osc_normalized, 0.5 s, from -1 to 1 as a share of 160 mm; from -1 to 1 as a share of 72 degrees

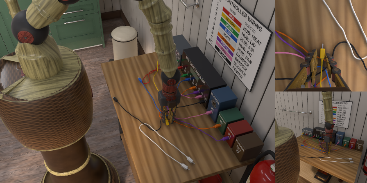R 525 -160 25, 0 0 -100, -100 7 0, 22. Base. Camera 160 -952 1088, 19 68 -71, 96 -29 -3

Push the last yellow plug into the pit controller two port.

[0.000, 0.000, 0.000, 0.000, 0.000, 0.000, 1.00, 0.000, 0.000, 0.000]
